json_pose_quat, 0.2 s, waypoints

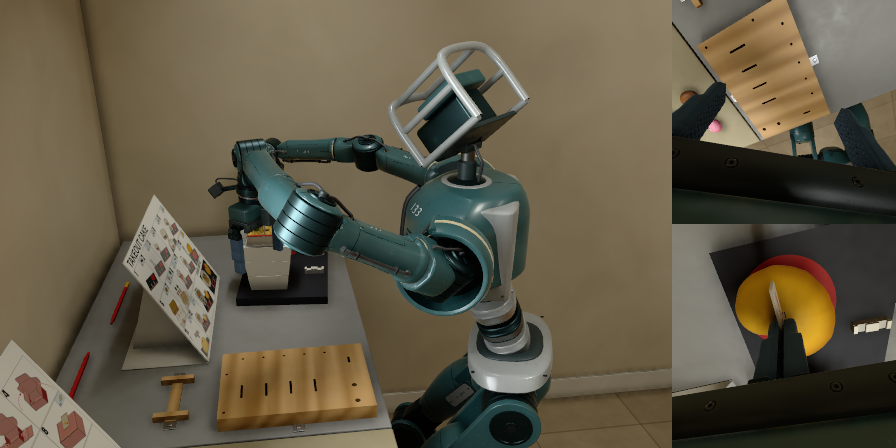R 618 -409 122, 0 1 -100, -95 -30 -1, 3. L 418 187 289, 0 -1 -100, -30 -95 1, 110. Base. Camera -46 1266 836, 25 -89 -38, -96 -26 -2
{"right": {"position": [0.618, -0.409, 0.122], "rotation": [0.004, -0.807, 0.590, 0.001], "gripper": 0.003}, "left": {"position": [0.418, 0.187, 0.289], "rotation": [0.003, 0.988, -0.152, -0.001], "gripper": 0.110}, "base": [0.000, 0.000, 0.000]}

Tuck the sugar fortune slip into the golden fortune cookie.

{"right": {"position": [0.618, -0.409, 0.118], "rotation": [0.003, -0.805, 0.593, -0.001], "gripper": 0.006}, "left": {"position": [0.418, 0.188, 0.289], "rotation": [0.002, 0.988, -0.152, 0.002]}, "base": [0.000, 0.000, 0.001]}
